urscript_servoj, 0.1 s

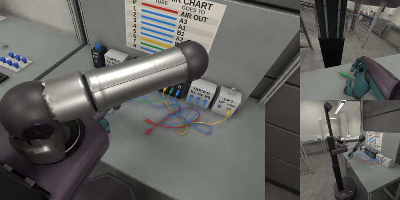R joints 40 85 45 118 122 -59 96, 209 29 910, -24 -31 -92, -80 60 0, 14, tips 17 27 106, 17 67 108, 6 44 74, -10 40 66, -22 39 60. Torso joints 881. Base. Camera -39 -272 1584, 61 23 -76, 42 -90 7
servoj([0.7006, 1.4869, 0.7869, 2.0606, 2.1331, -1.0326, 1.6783])
rq_move(219)
set_thumb([0.017, 0.027, 0.106])
set_index([0.017, 0.067, 0.108])
set_middle([0.006, 0.044, 0.074])
set_ring([-0.010, 0.040, 0.066])
set_little([-0.022, 0.039, 0.060])
set_torso([0.881])
set_base([0.000, 0.000, 0.0000])

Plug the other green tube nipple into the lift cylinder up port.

servoj([0.6949, 1.5046, 0.7722, 2.0644, 2.1169, -1.0015, 1.6965])
rq_move(218)
set_index([0.017, 0.068, 0.108])
set_little([-0.021, 0.039, 0.060])
set_base([0.000, 0.000, 0.0007])
